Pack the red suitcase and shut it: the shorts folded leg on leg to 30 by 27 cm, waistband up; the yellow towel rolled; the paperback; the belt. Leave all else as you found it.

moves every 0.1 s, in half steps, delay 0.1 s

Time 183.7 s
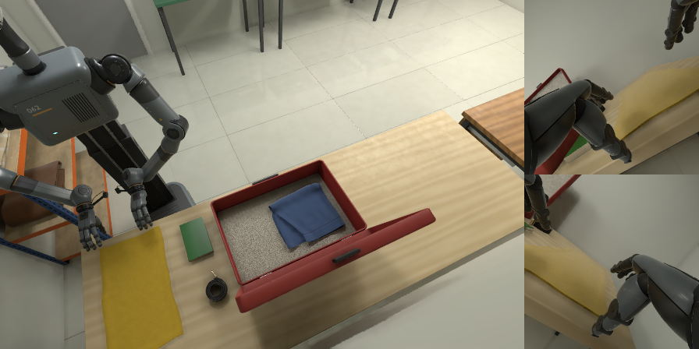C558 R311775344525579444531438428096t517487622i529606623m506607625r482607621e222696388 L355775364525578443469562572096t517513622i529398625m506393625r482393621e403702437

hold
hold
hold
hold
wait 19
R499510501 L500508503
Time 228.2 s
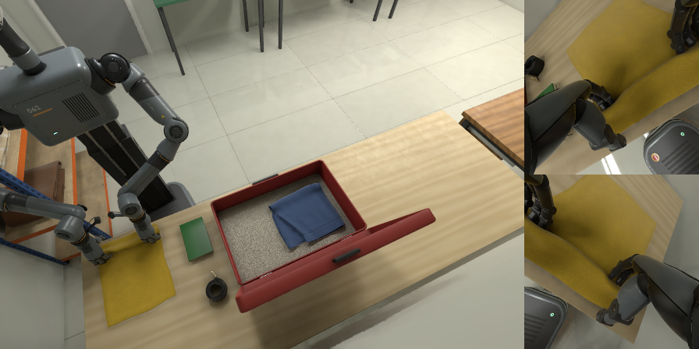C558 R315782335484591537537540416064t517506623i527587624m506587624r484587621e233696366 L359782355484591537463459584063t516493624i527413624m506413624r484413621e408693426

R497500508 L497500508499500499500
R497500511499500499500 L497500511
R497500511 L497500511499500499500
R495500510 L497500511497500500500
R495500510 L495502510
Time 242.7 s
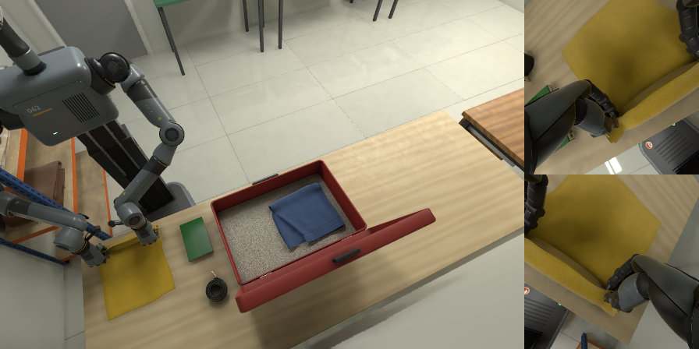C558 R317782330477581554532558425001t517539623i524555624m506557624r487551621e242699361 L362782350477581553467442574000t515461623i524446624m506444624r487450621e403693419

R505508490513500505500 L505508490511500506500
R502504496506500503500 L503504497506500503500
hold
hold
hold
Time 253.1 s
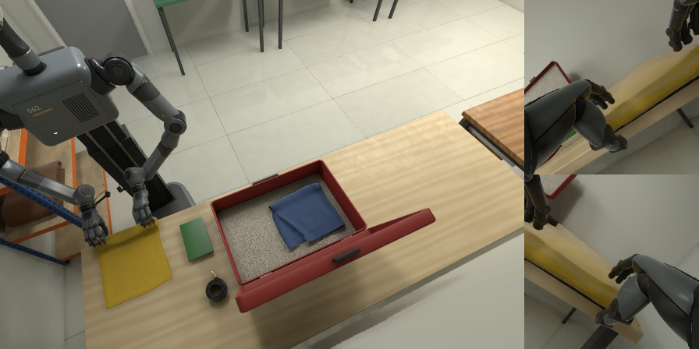C558 R309784349526576441530436430068t517505624i527589625m506590625r484589621e226701400 L353784370526577441470564571069t517496623i527411625m506410625r484410621e395709450

R498512504473500489500t500505500i500497500r500497500 L497512506473500489500t500495500i500503500m500502500r500503500
R500512503478500491500t500515500i499492500m500495500r501494500 L499510501478500491500t500486500i499508500m500504500r501506500
R500512503480500491500t500504500i500495500r500496500 L500510500479500490500t500496500i500504500m500504500r500504500
R500512500480500491500t500504500m500498500r500497500 L499510501480500491500t500492500i500505500r500503500
Rt500495500m500498500 L499506501t500503500i500499500m500503500
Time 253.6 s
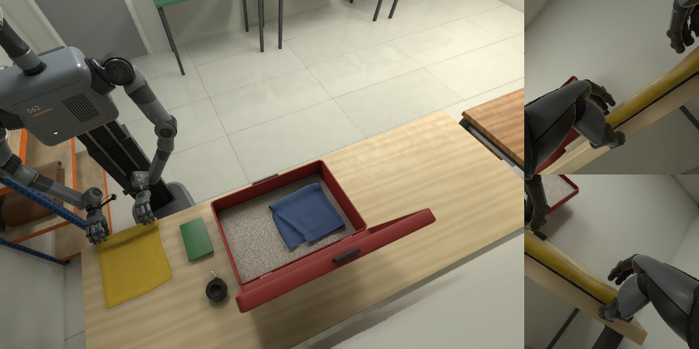C558 R309786350532559426523419446053t517514624i527582625m506585625r484584621e236707398 L353786370532559426477581554054t517487624i527418625m506416625r484416621e383713448

R500502500 L500502500i500499500
R500500500500500500500 Lm500501500
Rt499500500r500497500 L503500500500500500500t500499500i500501500r500503500
Rt500508500i500496500m500498500 L501502499t500492500i500505500m500502500
Rt500502500i500498500r500498500 Lt500498500i500502500r500502500
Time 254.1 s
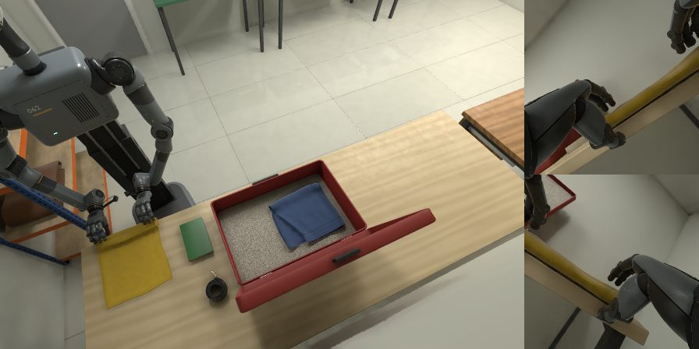C558 R309787350533558425523418447053t517512624i527582625m506583625r484581621e237708398 L353787370532558425477582553052t517487624i527419625m506417625r484419621e382713447

Rt501507500i500495500m500497500r500499500 Lt500493500i500504500m500503500r500501500
Rt501516497i499490499m500493499r500497500 Lt500499500m500503500r500503500
R501500499t500501500i500498500m500496500 Lt500498500i500502500m500501500
Rt500506499i500495500m500496500r500495500 Lt500491498i500506499m500504499r500505500
Rt499495501i500501500m500498500 L501500499t500499500i500503500m500505500
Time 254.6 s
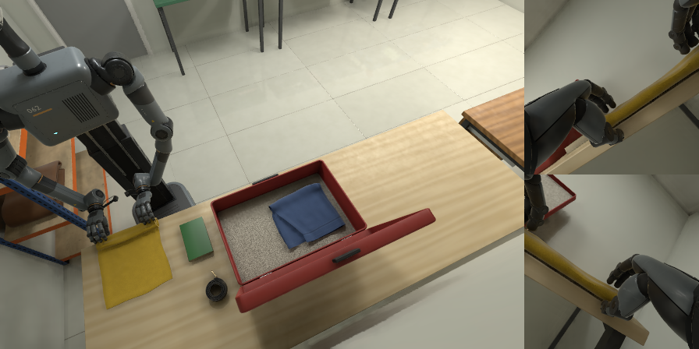C558 R309787349533558425523418447037t517522623i526575624m506577624r485578621e237708398 L353787370532558425477582553044t517482624i526422625m506421625r485422621e382713447

R500502497m500498500r500497500 Lt500491499i500505500m500504500r500503500
Ri500501500 Lt500503501i500500501m500501501
R500500500t500501500i500498500m500498500r500497500 Lt500496500i500503500m500501500r500505500
R500498500t500504500i500498500m500499500 Lt501488498i499508499m500505499r501507500
R500496500t501512498i500494499m500497499r500495500 L500498500t500498500i500504500m500505500r500504500
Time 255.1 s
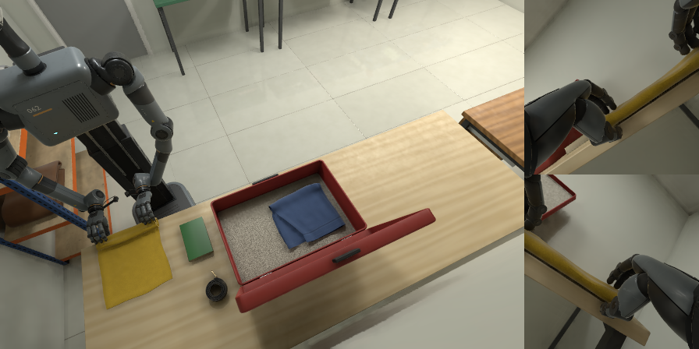C558 R309787349533558425523418447036t517521624i526573624m506574624r485573621e237708398 L353787370532558425477582553029t517474623i526429624m506426624r485429621e382713447

Rt500503500i500497500m500496500 Li500500501m500501500r500503500
R500498500t500504499i500497500m500498500r500495500 L500496500t500495499i500504499m500502499r500504500
R500498500t500503499i500498500m500498500r500496500 Lt502480494i499512497m500506498
R500498500t500506499i500497500m500498500 L501498499t503469488i499518494m500510497r500503500
R500498500t500506499i500496499r500498500 Lt499507502i500498501m500502501r500499500
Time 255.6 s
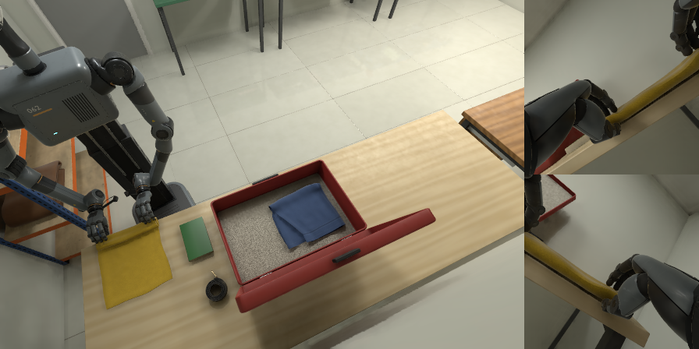C558 R309786349533558425523418447025t517528622i525568624m506571624r486567621e236707398 L353786370532558425477582553010t518462620i525438623m506432623r486434621e383713447

Rt500502500i500499500r500498500 Lt500503502i500500501m500499501r500503500
Rt500503500i500498500m500498500r500498500 Lt501494498i499506499m500502500r500504500
Rt501504500r500498500 L500500500t502483494i499511497m500505499
Rt501506499i500497500m500498500r500498500 Lt502484494i499510497m500505499r500503500
Rt501507498i500496499m500497499r500498500 Lt502484493i499511496m500505498r500503500
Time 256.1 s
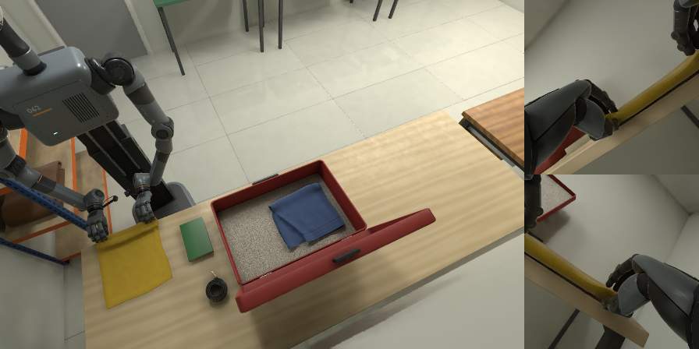C558 R309786349533558425523418447016t517533622i525565624m506568624r486564621e236707398 L353786370532558425477582553006t518460621i525439624m506436623r486438621e383713447

Rt500506498i500496499m500497499r500497500 Lt503479491i499515495m500506498
Rt500506498i500496499m500497499 Lt503478490i499516494m500507498
Rt500505499 Lt503478489r500502500
Rt501506499i500496499m500498500 Lt503477489i499517494m500507498r500502500
Rt501506498i500496499m500497500r500499500 Li499518494r500502500
Rt501508498i500494499m500497500 Lm500508497r500502500
Rt501509497m500496499r500498500 Lt503476488i498519493r500502499
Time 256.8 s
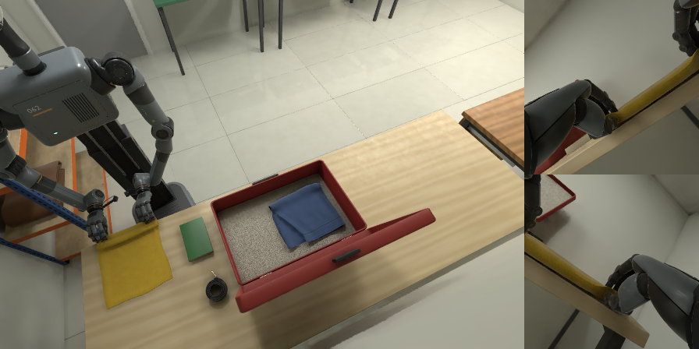C558 R309786349533558425523418447006t518539621i525561624m506563624r486561621e236707398 L353786370532558425477582553003t518458621i525440624m506438623r486442622e383713447

Rt501510497i499493498m500496499 Lm500508497r500503499
Rt501512496i499492498m500495499r500498500 Lm500508497
Rt501513495i499491497r500498500 Lr500502500
Rt501514495i499490497m500495499 Lt503476489
Rt502515494i499489497m500494498r500498500 Lt503477489
Rt502516493i499489496 Lt503478490i499517494m500507498
R501498499504500502500t502518492i499488495m500493497r500498500 L501498499504500502500t503479491r500502500
R502494496510500505500t502519492i499487495 L502494496510500505500t502480491i499516494
R500490494515500507500t502520491m500492497 L502490493515500507500t502482492i499515494
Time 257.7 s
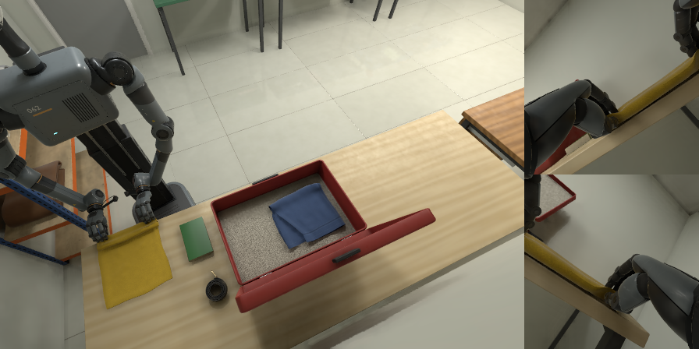C558 R309786349532561427524420444004t517540622i525559624m506562624r487557621e235706398 L353785369531561427476579556003t517459622i525440625m506439624r487444622e385712448

R503486494520500509500t503521491i499486495 L502488493518498508500t502484493i499513495m500506498
R504486493521500508500t503522490m500492497 L503486492521498508500t502486495i499512496m500505499e540486501
R503486494522500509500t503523489i499485494m500492497r500499500 L503486492522500509500t501487495i499511496
R503486492521500510500t503525489i499484494m500491497 L503488492521500510500t501488496i499510497m500504499r500501499
R505486490521500510500t503524489 L503488492521500510500t501489496i499509497r500502499
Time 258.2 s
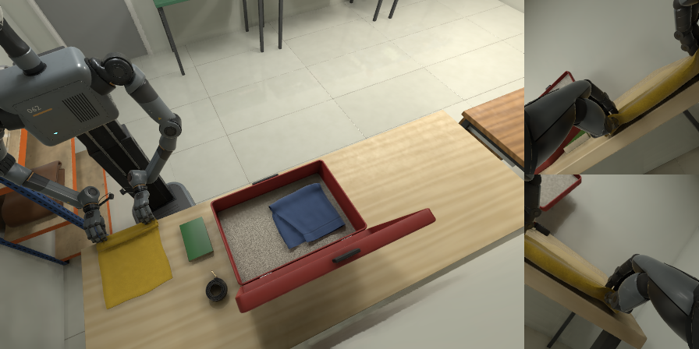C558 R309783347526575439529434431003t517540622i525559624m506561624r487556621e226701399 L354783368527575439470566568003t517460622i525441625m506440624r487445621e395709449

R505488490521498508500i499485494r500499500 L505486490521500508500t501491497i499508498m500503499
R503490492521498508500t503522491i499487495r500498500 L503486489521500508500t501492498i499507498m500502499r500501500
R505490490521500510500t502519493i499489496m500493498 L503490489521500510500t501493498i500506498
R505490490521500510500t502516494i499490497m500494498 L505490490521500510500t500494498i500504498r500501500
R506488489522500509500t501515494i499491497 L506490489520500509500t500496499i500504499m500501500
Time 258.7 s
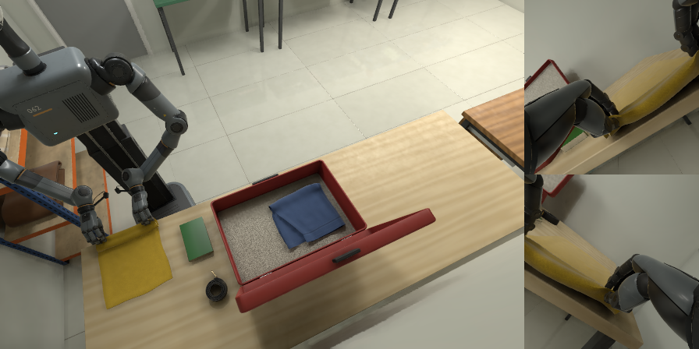C558 R311781345519588457535453419004t517539623i525558624m506560625r487554621e222698400 L354780366519588457464547581004t517462623i524442625m506440624r487446621e401706450

R505488487521500510500t501512496i499492498r500499500 L507490487521500508500t500497499i500503499
R506490489520500509500t501509497i500494498m500496499 L506490486522500509500e517488492
R505492487520500509500t500507498i500495499m500497499 L505490487521500510500t500497499e516488488
R505492487522500509500t500506498i500497499 L506492486521500510500t500498500i500502500
R506492486522500509500t500505498 L506492486522500509500i500501500m500500499
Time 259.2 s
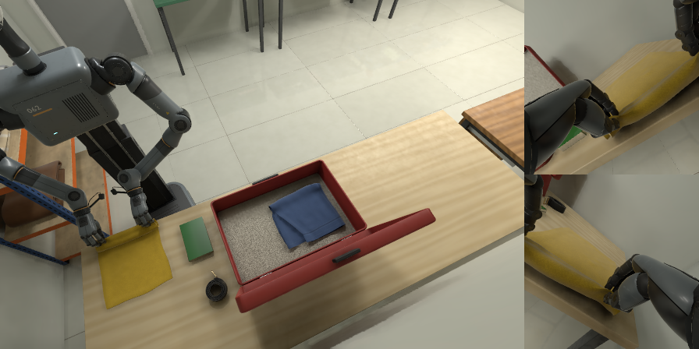C558 R311779343512596474538471412005t517537624i524558625m506559625r487553621e222697402 L356778363511596474461528588005t517463624i524443624m506440625r487447621e405703449

R506494486521500510500t500504499i500498500m500498500 L506492486522500509500
R507494487521500510500t500503499 L507494485520500509500r500501500
R507496487522500509500 L507496485520500509500m500501501
R506498486522500509500r500499500 L507498485522500509500
R506500486522500512500i500499499 L505498485522500509500
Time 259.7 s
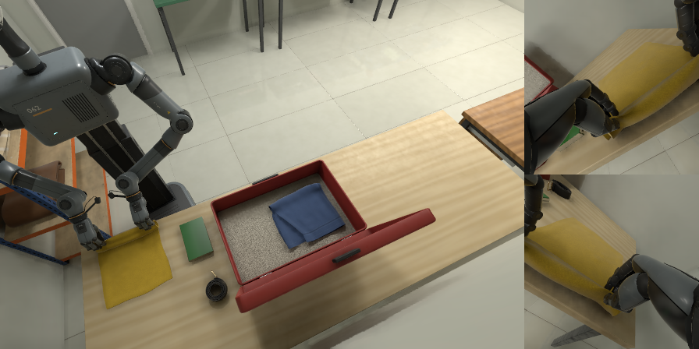C558 R313777339504600493540492408005t517536624i524557625m506558625r487553621e223698393 L357777360503600493460507591005t517463624i524443625m506440625r487447621e407701445

R507500487522500512500t500502499 L505498485522500509500i500502500e506488472
R506502486521500510500t500502500 L506500486522500509500e506486469
R506502486522500509500 L507500485520500509500r500501500e505488470
R506502486522500509500 L507502485521500510500t500497499
R507500485521500510500 L507502485522500509500
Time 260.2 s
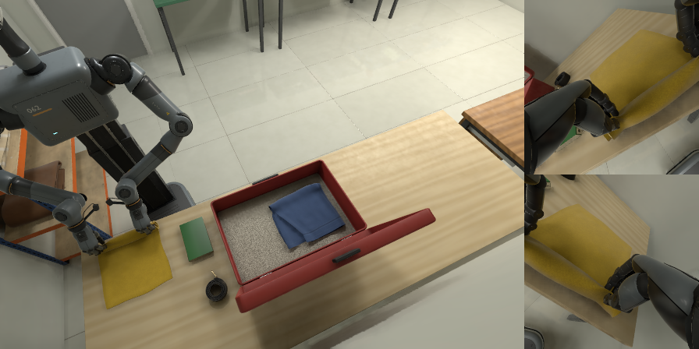C558 R315778336494599516539517410005t516536624i524558624m506558625r487552621e227699382 L359777356493598516461483590004t517463624i524443625m506441625r487448621e409698437

R506502483521500510500 L507502485522500509500
R506504483522500509500 L506504483521500510500
R507504485522500509500 L508504482520500509500
R509506483521500510500 L508506482521500508500
R509508480521498510500 L509508480522500509500
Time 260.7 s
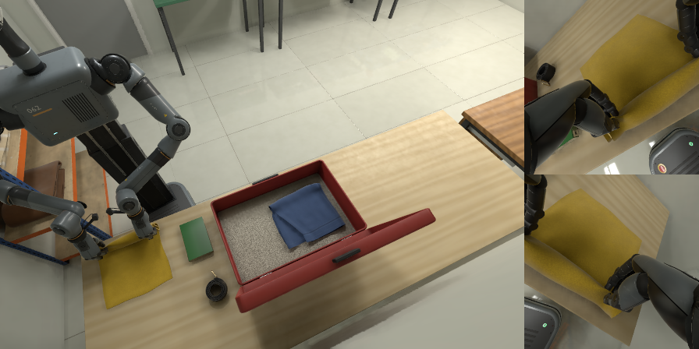C558 R316779332485592535537538415005t516536624i524557624m506558625r487552621e234700372 L360779352485592535463462585004t517463624i524443625m506441625r487448621e407696428

R508512479522498509500 L509510480522500509500
R508514479522500509500 L509512480520498509500
R509514480520500509500 L509514480520500509500
R509512480515500507500 L509514480518500508500
R509512480513500507500 L509512480513500505500
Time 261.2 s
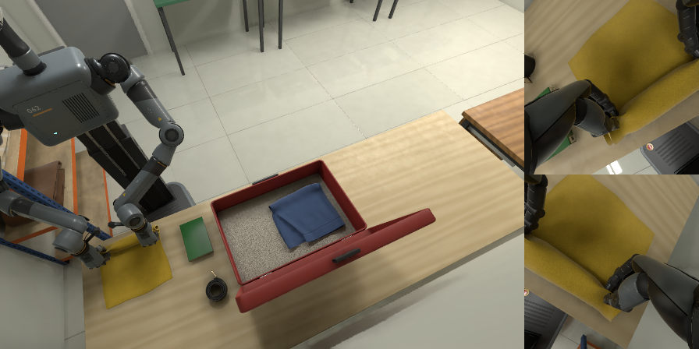C558 R318782328478583551534555424005t516536624i524557624m506558625r487552621e244701363 L362781348478583551467444576004t516463624i524443625m506441625r487448621e401694418

R509512480511500506500 L509512480510500505500
R508510482510500505500 L509510480510500505500
R507508485507500502500 L507508485508500503500
R505508487504500502500 L505506490504500502500
R502504493 L502504496
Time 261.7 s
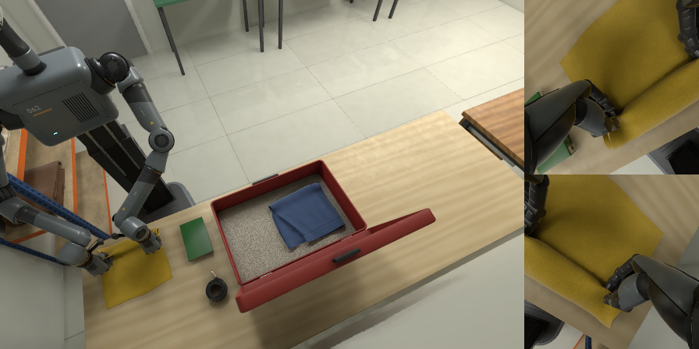C558 R320784324475577558531564429005t516536624i524557624m506558625r487552621e251701358 L364784344475577559469436570004t516463624i524443625m506441625r487448621e395693411

L501502499500500500500
R501498501500500500500
R500500500 L500500500
Ri500499500
R500500500t500501499i500500501m500500499r500501500 L499500501t500499500i500501500r500499500
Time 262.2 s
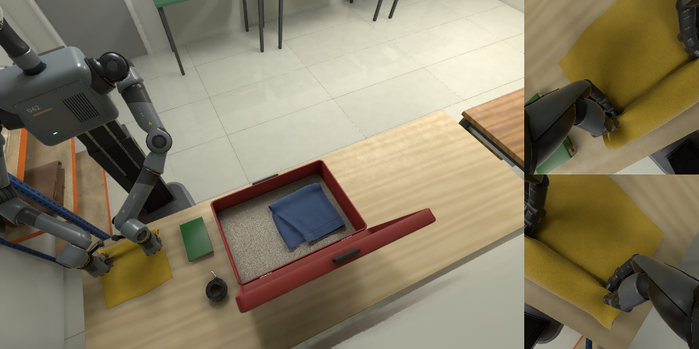C558 R320785323475577559531564430005t516536624i524558625m506558625r487552621e252701358 L364784343475577559469436570004t516463624i524443625m506441625r487448621e394693411

R500496503t500500499i500500501m500500499r500504500 L498496504i500500499m500501500r500496500
R498494504501500501500t500494500i501505500m500506500r499511500 L498494504t500506500i501494500m500496500r499492500
R498494504t500499500i500501499m500501500r499506500 L498494504t501501500i500499500m500501500r500495500
R500496503500500500500t500494500i501506499m500505500r499508500 L498496504t501506499i500495500m500496499r499492500
R500496503499500499500t500499500i500501500m500500501r500502500 L500496503497500500500t500501500i500500499m500501500r500498500
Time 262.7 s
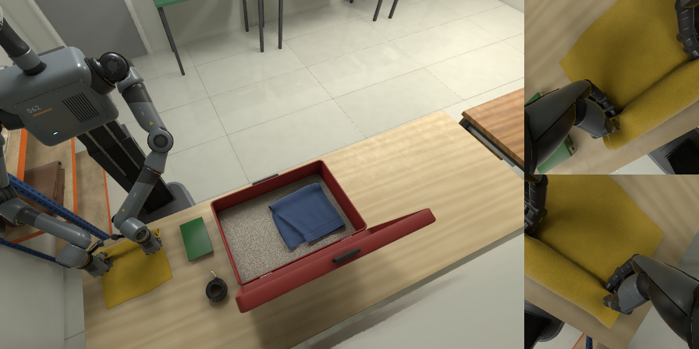C558 R320784324474576559531565430011t516533624i525561625m506561624r486561621e251701358 L364783344475577559469436570009t517466624i525440625m506440625r486441621e396693412

R500496503496500498500t500493500i501506500m500506500r499507500 Lt500506500i501494500m500494500r499493500
R499496501t500499500i500501500m500501500r500502500 L499496501497500500500t500501500i500498500m500499500r500498500
R497498503499500499500t500494500i501506500m500506500r499506500 L499496501t500506500i501494500m500493500r499493500
R499498501497500497500t500499500i500501500m500501500r500501500 L500496503497500497500t500501500i500499500m500499500r500499500
R500496503494500497500t500494500i501506500m500506500r499506500 L500498503494500497500t500506500i501495500m500494500r500495500e513496505
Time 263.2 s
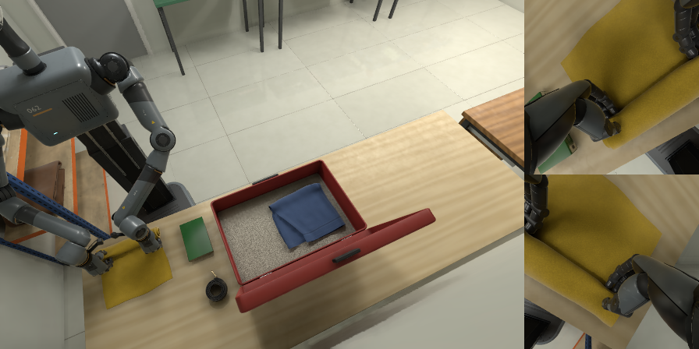C558 R320783325475578557531563429023t516527624i525566625m506566625r486567621e249701359 L364782345475578557469438572020t517471624i525435624m506435625r486434621e397693414

R498496504493500498500t500499500i500501500m500501500r500501500 L498498504492498497500t500501500i500499500m500499500r500499500
R498496504492500497500t501494500i501506500m500506500r499505500 L497496503492500497500t500506500i501494500m500494500r499494500
R498498504492500497500t501499500i500501500m500501500r500500499 L498496504492500497500t500501500i500499500m500499500r500499500
R498496504492500497500t500494500i501506500m500506500r499506500 L498496504492500497500t500506500i501494500m500495500r500495500
R498498504492500497500t500499500i500501500m500501500r500501500 L498498504492500497500t500501500i500499500m500499500r500499500
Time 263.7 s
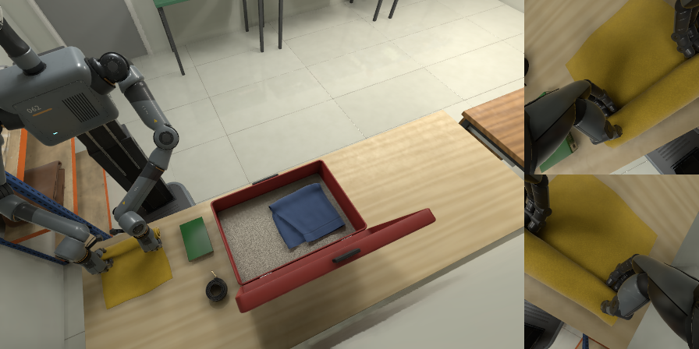C558 R320782325477583552533556424032t517523624i526571625m506571625r485571621e246701362 L363782345477583551467444576029t517476624i526430625m506430625r485430621e401693417

R497500506490500495500t500494500i501506500m500506500r499506500 L498500504490500495500t500506500i501494500m500494500r499494500
R497500506489500494500t500499500i500501500m500501500r500501500 L497500506489500494500t500501500i500499500m500499500r500499500
R497500508489500494500t500494500i501506500m500506500r499506500e477496511 L497500508489500494500t500506500i501495500m500495500r500495500
R497500508486500494500t500490500i501509500m500509500r499510500 L495500510489500494500t500510500i501491500m500491500r499491500
R497500506t500489500i501510500m500510500r499510500 L496500507492500497500t500512500i501489500m500488500r499488500
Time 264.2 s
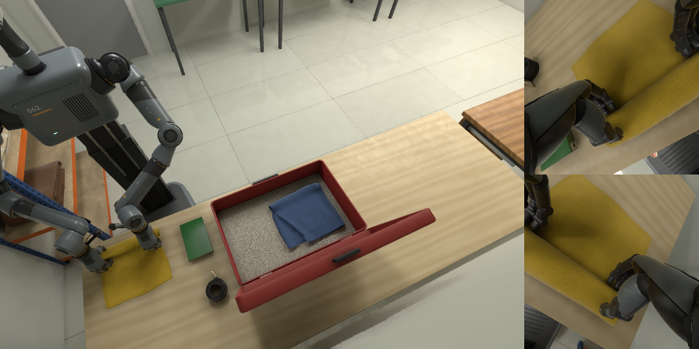C558 R319782326481588543535547419044t517517624i526578625m506578625r485578621e241701365 L363782346481589543464454581041t517482624i526424625m506424625r485424621e404695422

hold
hold
Lr500499500
R501500501 Li500499500
R498500507499500499500 L498500504499500499500
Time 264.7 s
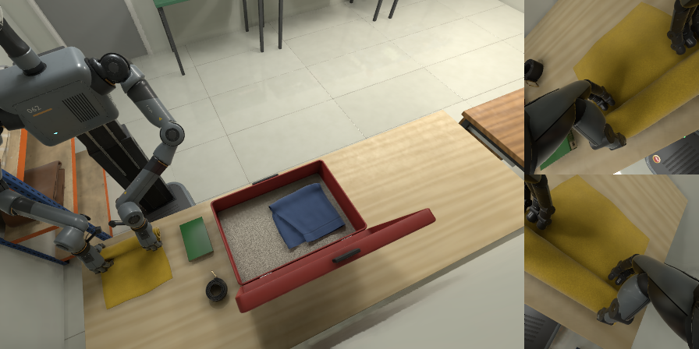C558 R319782326482590541536545418062t517508624i527586625m506586625r484586621e240701366 L363782347482590540464456582061t517492624i527415625m506414625r484414621e404695422

R495500513496500498500 L497500511496500498500
R493500515494500497500 L494502517496500498500
R494502517494500497500 L491502517496500498500
R494502517496500498500 L494502514
R494502514496500498500 L495504513496500498500
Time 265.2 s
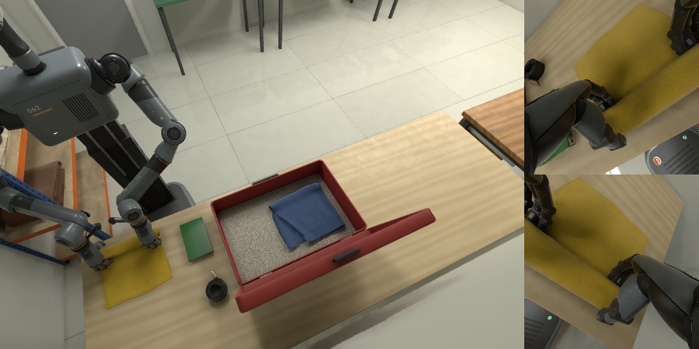C558 R317783330484592537537540416062t517507624i527586625m506586625r484586621e237701369 L361782350484591537463459584062t517492624i527414625m506414625r484414621e405696426

R495502510 L495504510
hold
hold
L500500500
hold
R500502500
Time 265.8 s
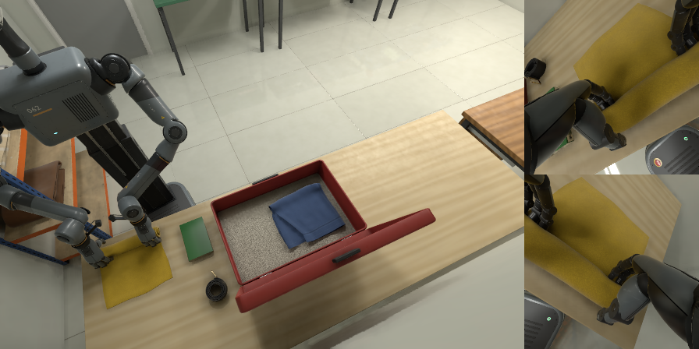C558 R317783331484592536537539416062t517507624i527586625m506586625r484586621e236701370 L361783351484592536463461584062t517492624i527414625m506414625r484414621e405697427

R500504500 L500504500
R500504500 L500506500
R500504500
R500504500
R500504500
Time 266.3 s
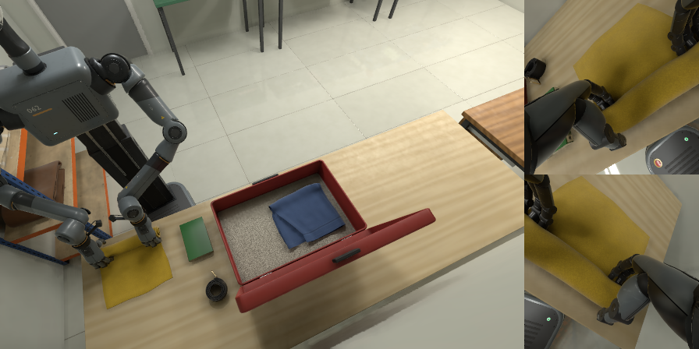C558 R317784331484592536537539416062t517507624i527586625m506586625r484586621e236701370 L361783351484592535463461584061t517492624i527415625m506414625r484414621e405697427

R498504504 L498504504
R497502508 L497502508
R495502513 L495502513
R493502515 L494504517
R491502517 L494502517
